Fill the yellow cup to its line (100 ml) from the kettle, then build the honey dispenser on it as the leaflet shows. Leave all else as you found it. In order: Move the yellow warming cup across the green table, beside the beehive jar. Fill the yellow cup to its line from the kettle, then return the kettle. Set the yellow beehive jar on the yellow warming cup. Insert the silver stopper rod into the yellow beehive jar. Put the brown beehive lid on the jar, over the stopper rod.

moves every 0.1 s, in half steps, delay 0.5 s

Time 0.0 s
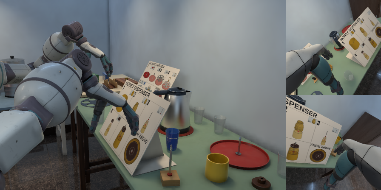C515 R477586452500600501600500501119t521486652i530630654m506630655e425561344 L440563582499600500400499499119t521513652i530370654m506370654e336574633

hold
R500496500 L500496500
R500488500e501514508 L500488500e496484502
R500476500e499518514 L500476500e493470502
R499466502e498510516 L498466499e492458501
R499456502e495496516 L497456500e489448502
R498448499e495490516 L499448502e488438503
R500440500e497482518 L500440500e489428504
R500444500e498478516 L501444498e489432504
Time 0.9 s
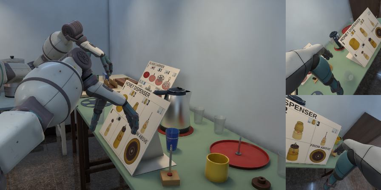C515 R477584452500600501600500501119t521486652i530630654m506630655e425562344 L440561582499600500400499499119t521513652i530370654m506370654e335572633

R500452500e496476512 L500452500501500498500e490442503
R500456500e496474509 L500456500e492450501
R500456503500500497500e496472509 L500454500e492448501
R500452500e496470509 L500452500498500499500e492444501
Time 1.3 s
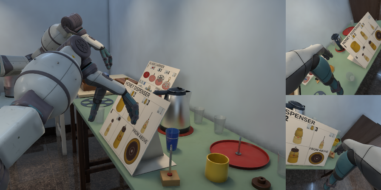C515 R477574452500600501600500501119t521486652i530630654m506630655e425562348 L440552582499600500400499499119t521513652i530370654m506370654e333561634

R500456500500500500500e494472508 L500456500e492448501
R500452500e496468509 L500452500e492444501
R500456500e496468509 L500454500e492444501
R500458500e494468508 L500458500e492448501
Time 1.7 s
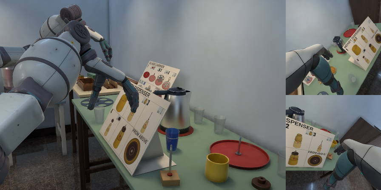C515 R477564452500600501600500501119t521486652i530630654m506630655e424557351 L440541582500600501400500499119t521513652i530370654m506370654e332548635

R500454500e494468508 L500456500e492444501
R500450500e494466511 L500452500e492440501
R499454502e493468510 L500454500e490440500
R500456500e491466508 L500454500e487440500
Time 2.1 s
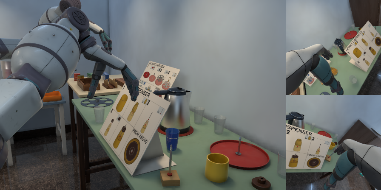C515 R477554453501600501600499501119t521486652i530630654m506630655e423551353 L440531582500600500400500499119t521513652i530370654m506370654e330536635

R500456500e490466507 L500454500e486436502
R500458500e488468509 L500456500e484432501
R500458500e487470510 L500456500e476418502
R500462500e486472512 L500460500e467400500
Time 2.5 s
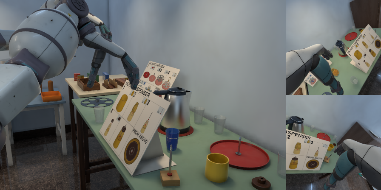C515 R477544452501600501600499501119t521486652i530630654m506630655e422544355 L439522582500600500400500499119t521513652i530370654m506370654e328523635

R500472500e482478511 L500470500e463394500
R500486500e482490511 L501484498500500500500e470406497
R500498500499500502500e488508513 L504494498500500500500e482442497
R500508500e494516511 Le496476499
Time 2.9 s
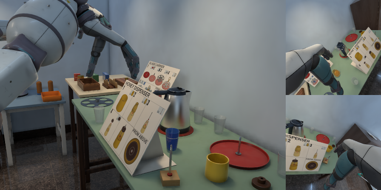C515 R477535452501600501600499501119t521486652i530630654m506630655e420537357 L439513582500600500400500499119t521513652i530370654m506370654e325509635

R502504501500500500500 L506502499
hold
hold
hold
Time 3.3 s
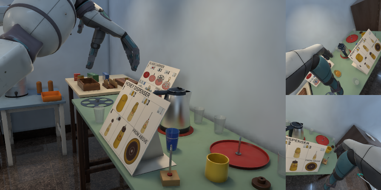C515 R477530452501600501600499501119t521486652i530630654m506630655e417533359 L439507582500600500400500499119t521514652i530370654m506370654e317488635

B504501502
B513503508
B526507515
B539510523
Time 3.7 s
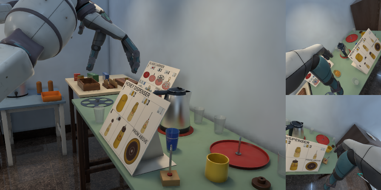C515 R477532453500600501600500501119t521486652i530630654m506630655e416535360 L440509582499600500400499499119t521514652i530370654m506370654e317484635

B550513528
R511504506 B558515533
L505502504 B563517536
B565518538
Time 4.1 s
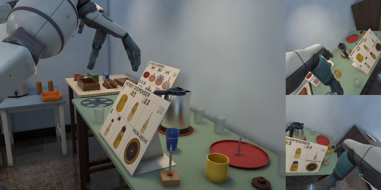C515 R479530455501600501600499502119t521486652i530630654m506630655e418535361 L440507584500600501400500498119t521514652i530370654m506370654e317484636

B564518538
B562517536
B556515533
B549512528
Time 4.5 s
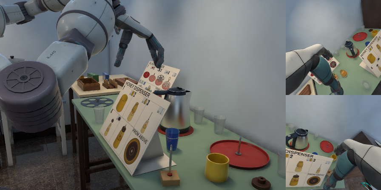C515 R501531477500600501599500511119t521486652i530630654m506630655e444535376 L452508602500600500401500489119t521514652i530370654m506370654e323485642

B538510523
B527507516
B514504508
hold
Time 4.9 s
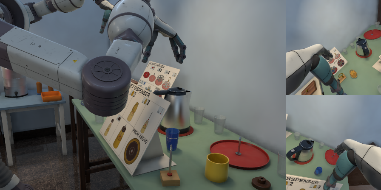C515 R525531507500600501598500521119t521486652i530630654m506630655e479535401 L462508626500600500402500479119t521514652i530370654m506370654e330485652

hold
hold
hold
hold
